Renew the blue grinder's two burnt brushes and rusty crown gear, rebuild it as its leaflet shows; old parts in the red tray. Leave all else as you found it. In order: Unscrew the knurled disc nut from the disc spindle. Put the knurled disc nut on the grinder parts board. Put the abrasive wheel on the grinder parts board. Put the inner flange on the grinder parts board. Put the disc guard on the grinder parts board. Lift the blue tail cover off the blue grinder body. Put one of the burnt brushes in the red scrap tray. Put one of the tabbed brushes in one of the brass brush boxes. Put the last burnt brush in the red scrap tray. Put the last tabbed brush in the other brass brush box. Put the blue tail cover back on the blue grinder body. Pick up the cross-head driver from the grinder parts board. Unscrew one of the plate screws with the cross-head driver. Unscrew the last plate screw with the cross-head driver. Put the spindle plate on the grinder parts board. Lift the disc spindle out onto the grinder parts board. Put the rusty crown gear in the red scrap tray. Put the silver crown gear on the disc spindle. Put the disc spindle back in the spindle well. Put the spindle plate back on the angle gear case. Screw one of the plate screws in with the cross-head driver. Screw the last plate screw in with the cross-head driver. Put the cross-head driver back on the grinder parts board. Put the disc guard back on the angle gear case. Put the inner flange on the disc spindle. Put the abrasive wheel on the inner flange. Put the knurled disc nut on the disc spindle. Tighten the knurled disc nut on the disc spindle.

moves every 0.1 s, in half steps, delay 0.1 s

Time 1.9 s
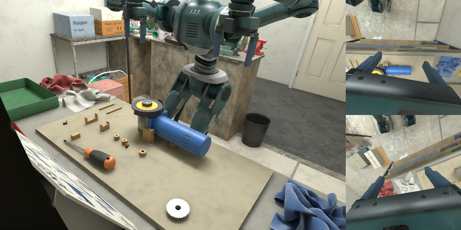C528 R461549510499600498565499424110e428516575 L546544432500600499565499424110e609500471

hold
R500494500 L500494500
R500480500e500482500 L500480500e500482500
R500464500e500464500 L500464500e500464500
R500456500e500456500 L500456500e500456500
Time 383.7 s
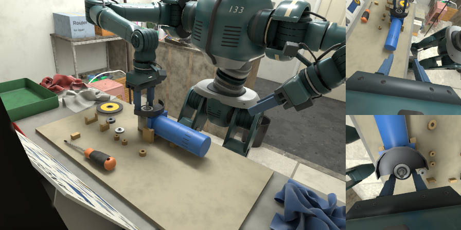C528 R480586421498600501438499421044e432520478 L553560383446571544563499578052e652520390

hold
R500500500
R500502500500500500518
hold
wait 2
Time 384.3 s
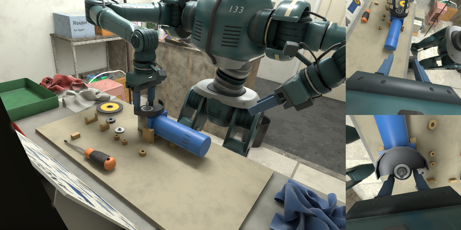C528 R480586421498600501438499421060e432520478 L553560383446571544563499578052e652520390

hold
hold
R500478500
R500456500
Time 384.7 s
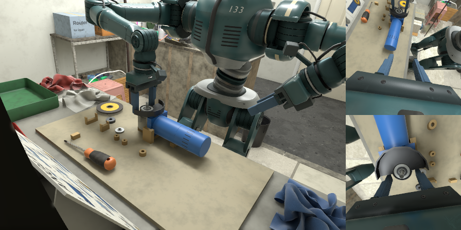C528 R480584421498600501438499421062e432519478 L553560383446571544563499578052e652520390

R498448500
R493452497500500500482
R472468490
R449492481
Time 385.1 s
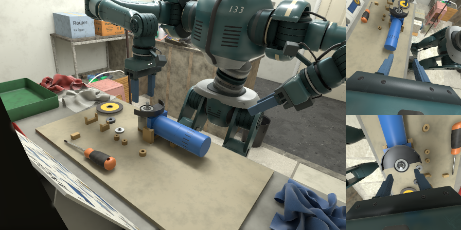C528 R477575420498600500438499421048e432515480 L553560383446571544563499578052e652520390

R432528480
R428558480
R443570484e495530509
R462566491e499526504
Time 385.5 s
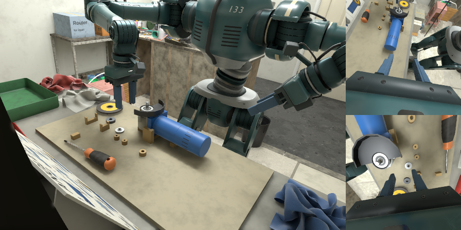C528 R464583416498600501438500421044e431518482 L553560383446571544563499578052e652520390

R481552497e500518500
R494536499e500514500
R500516498
R502504500
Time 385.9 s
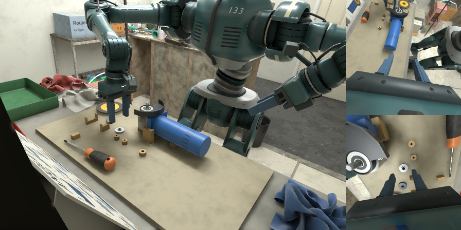C528 R461593415498600501438500421044e431523483 L553560383446571544563499578052e652521390

hold
R500500500
R500504500
R498522500
